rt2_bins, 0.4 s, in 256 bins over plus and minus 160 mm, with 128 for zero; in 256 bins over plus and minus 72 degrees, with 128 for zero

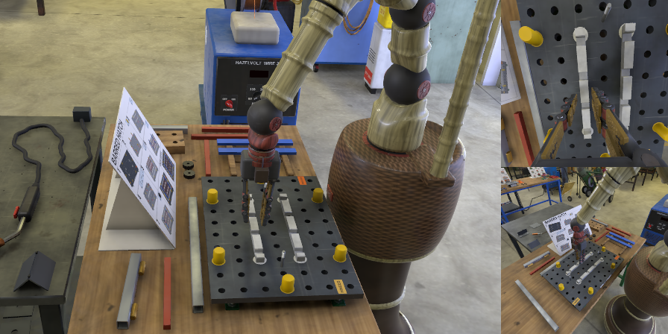R 481 259 95, 0 0 -100, -100 3 -1, 32. Base. Camera 694 1383 933, -14 -84 -52, -99 12 7

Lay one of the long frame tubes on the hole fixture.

0 131 178 143 128 128 102 167 128 128 128
